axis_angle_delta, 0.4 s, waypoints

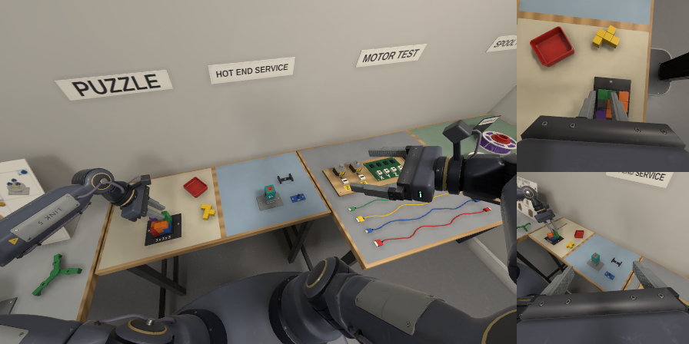R 258 -341 345, 71 47 -52, 61 -79 12, 110. L 451 225 79, 0 -39 -92, -100 0 0, 26. Base. Camera 46 -20 671, 63 -18 -76, -27 -96 0

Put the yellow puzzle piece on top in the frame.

right position: 0.0 0.0 0.0; rotation: 0.58 -0.81 -0.07 0.1
left position: -0.4 0.1 2.5; rotation: 0.79 0.31 -0.53 0.8; gripper: 6.6
base: 0.0 0.0 0.0
